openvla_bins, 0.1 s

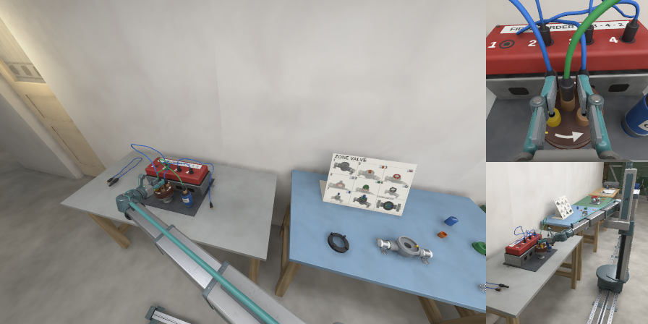R -511 122 989, 24 -32 92, 97 15 -20, 28. Base. Camera 901, 0 -78 -63

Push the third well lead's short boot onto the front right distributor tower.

128 129 126 128 128 128 75 128 128 128
